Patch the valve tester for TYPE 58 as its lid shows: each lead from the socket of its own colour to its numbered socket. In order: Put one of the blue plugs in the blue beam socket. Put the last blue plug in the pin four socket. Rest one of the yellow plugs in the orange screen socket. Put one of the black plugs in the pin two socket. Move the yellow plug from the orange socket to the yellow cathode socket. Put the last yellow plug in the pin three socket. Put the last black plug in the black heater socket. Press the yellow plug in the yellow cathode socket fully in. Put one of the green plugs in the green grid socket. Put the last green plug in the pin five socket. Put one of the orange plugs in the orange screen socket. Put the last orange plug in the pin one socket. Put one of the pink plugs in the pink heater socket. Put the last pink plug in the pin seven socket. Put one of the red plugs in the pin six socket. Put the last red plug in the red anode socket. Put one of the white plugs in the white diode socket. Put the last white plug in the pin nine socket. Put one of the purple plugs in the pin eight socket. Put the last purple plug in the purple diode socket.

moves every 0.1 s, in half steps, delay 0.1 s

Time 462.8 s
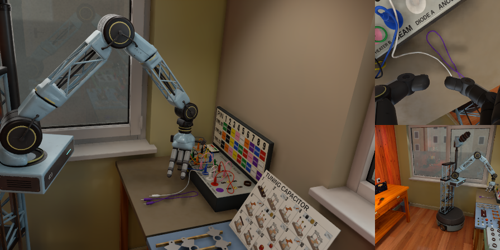C520 R505683600502600492482492402023t500475658i530621660m500521660r470621660e436527571

R404556459502472504500t500499500m500499500r500503497
R407556459500474503500t500499500e499496489
R410554461499474504500t500503499i500501499m500496498r500502498
R422546466500478503500t500501501i500503497m500501501r500504496
R436536473500482503500t500502500i500505496m500501501r500505496
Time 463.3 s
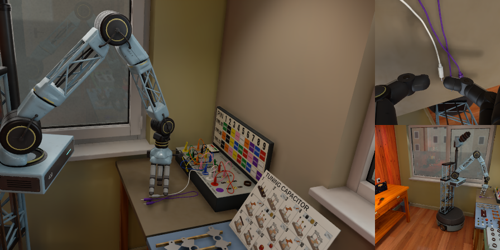C520 R483696590502600493505493400021t500475657i530621660m500519659r470620661e435525569

R456526481500488503500
R473516488500492503500i500504496
R487508494i500501499
hold
hold
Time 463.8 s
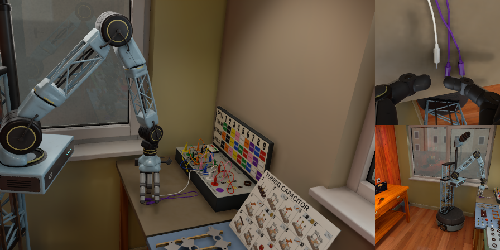C520 R472703586501600493516493401020t500477658i530625657m500520660r470625657e435526570

hold
R513504500498500499500
R526508503498498499500
R540514508496496499500
R549518507496494499500
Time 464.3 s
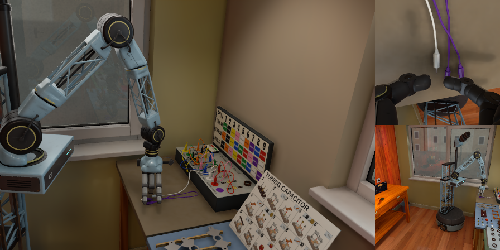C520 R476704587501600492516492402020t500477658i530625657m500520660r470625657e437527571

R543526507496496499500
R530528504t500502500m500499500
R513528503498498499500i500499501m500497499r500499501
R504524501t500501500i500499500m500499500r500499500
R502518501t500501500i500499501m500498499r500499501
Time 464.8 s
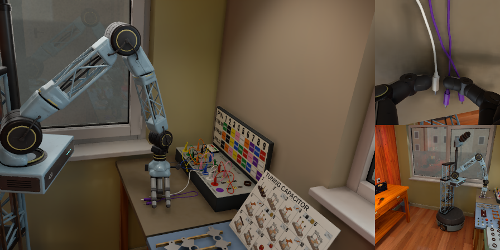C520 R484711588502599490519489402017t500478658i530625657m500519660r470625657e443535575

R500510500i500501499m500501500r500500499
R498506499i500501499r500501499
Rm500501501
Rt500499501
Rt500502501m500497500
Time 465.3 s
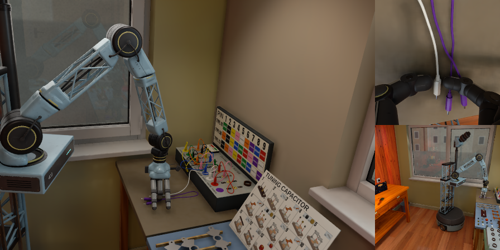C520 R484712588502599490519490402016t500480657i530624657m500519660r470625657e444537577

Rt500504501m500495500
Rm500495500
Rt500503501m500495500
Rt500503501m500495500
Rt500499500m500497498r500499501
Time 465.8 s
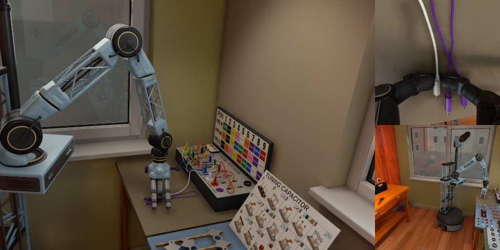C520 R484712588502599490519490402007t500483657i530624657m500514661r470625656e444537577

Rt500505498i500496504m500489494r500495504
Rt500510495i500493506m500481489r500493506
R498500499t500512494i500493506m500480488r500492506
R500496497i500492506m500482489r500492506
R500490497t500509496i500492506m500485492r500492506
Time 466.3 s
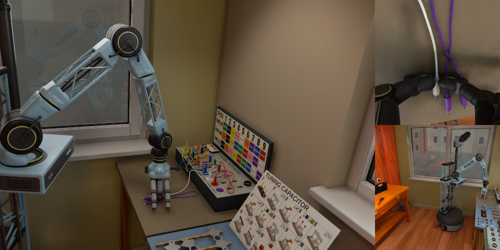C520 R484712588502599490519489402004t500484657i530617663m500512659r470616663e443536577

R500480500t500506497i500492506m500488494r500492505e494486485
R500470500t500504498i500492505m500492496r500493504
R500458500t500502499i500496503m500495498r500496503
R499458502i500501499r500502499
R500466500i500505497r500505498
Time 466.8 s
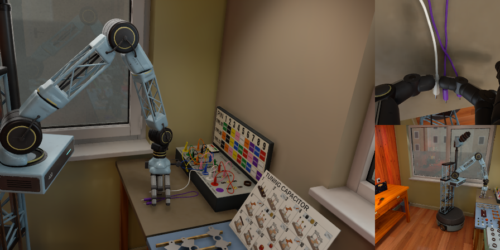C520 R484705588503599490519489402005t500484657i530608669m500512660r470608669e441532573

R501480498i500505496r500505497
Ri500504497r500504497
Ri500503498r500502498
hold
hold
R504496498504500498500
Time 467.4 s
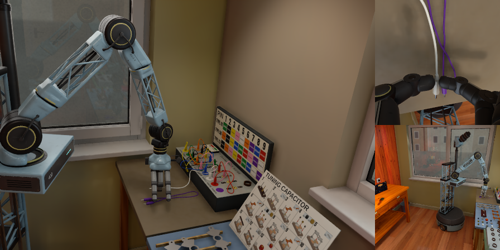C520 R484701588502599490519489402005t500484657i530615665m500512660r470614665e438529571

R511492499511498496500
R519486495519496493500
R525484495525496489500
R529480496526496488500
R529480496524494486500
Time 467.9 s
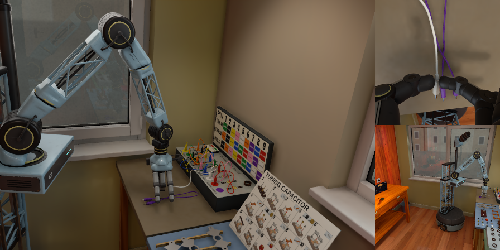C520 R489699587509600503521501402005t500484657i530615665m500512660r470615665e440526557

R529482496523494488500
R529482496523496488500
R540476492525496479500
R553466489527494468500
R566456490525492458500
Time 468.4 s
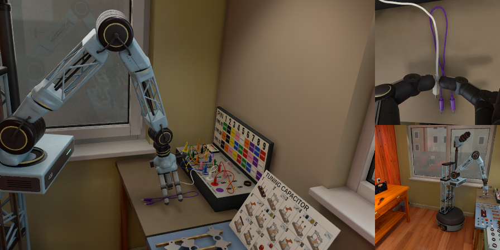C520 R497694587520595522527516405005t500484657i530615665m500512660r470615665e442525540

R573450488520494451500
R579448490515496447500e491492508
R580448488510500444500e499498530
R581448490510502441500e513510531
R581448487510504441500
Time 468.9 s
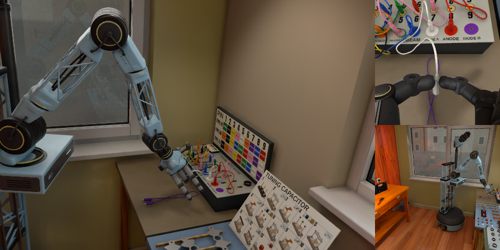C520 R519679584560571538540515409005t500484657i530615665m500512660r470615665e441524535

R582450485512506442500
R584452487512508442500
R583462488513508443500
R579472490515508445500
R571488489515506450500
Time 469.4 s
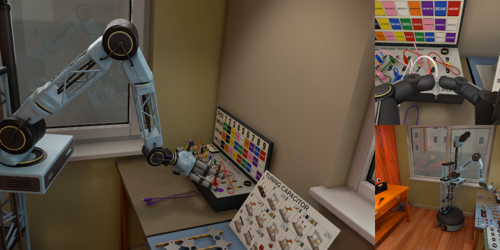C520 R541665581587530539540504408005t500484657i530615665m500512660r470615665e454537535

R560504490512506458500e573596503
R545522493508504468500
R527534499507502480500
R514542499505502488500
R506546499
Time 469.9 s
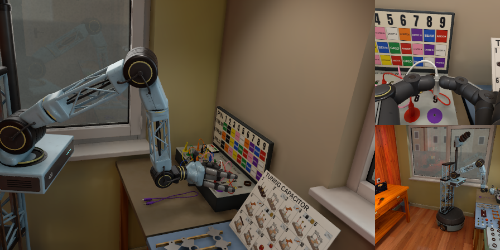C520 R553669579593501537537500407005t500484657i530615665m500512660r470615665e468557535

R502546501
R500538500
R498528499
R499520502
R499510502
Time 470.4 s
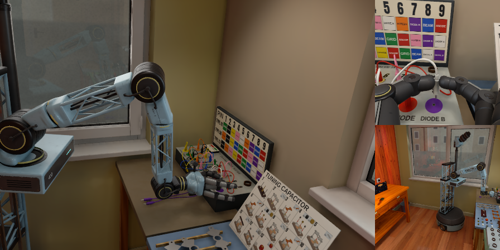C520 R554678578593500537537500407005t500484657i530615665m500512660r470615665e473565535

hold
hold
hold
R502506501502500501500
R500510503
R500512503503500500500
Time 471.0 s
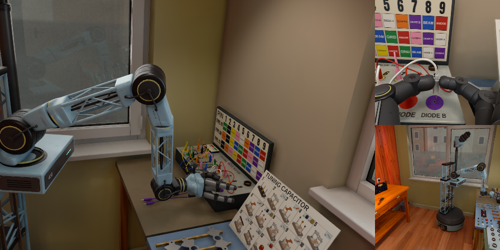C520 R554680579593500537537501407005t500484657i530615665m500512660r470615665e474568535

R500510503
R504512501e505512507
R509512502
R504510501
R497504500
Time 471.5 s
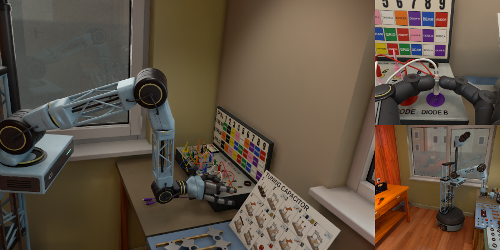C520 R555683579593499537537502407005t500484657i530615665m500512660r470615665e475570536

R496502499
hold
hold
hold
R498502499
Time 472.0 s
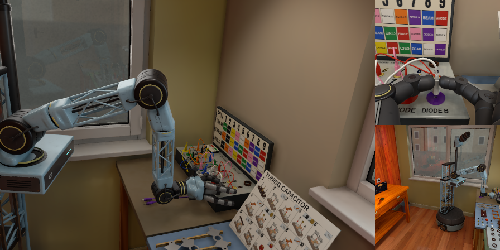C520 R554683579593499537537502407005t500484657i530615665m500512660r470615665e475571536

R496502499
R496504499
R498508499
R503510500
R504508501
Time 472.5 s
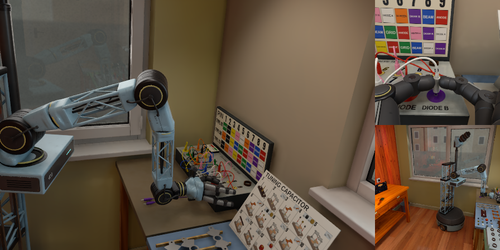C520 R554684579593499537537502407005t500484657i530615665m500512660r470615665e475571536

R506506502t500504498i500499500m500493496
R506504502i500499501m500492496r500499501
R502502501t500505498i500498501m500492495r500498502
R497502500i500497502m500491495r500497502
Rt500506497r500496503
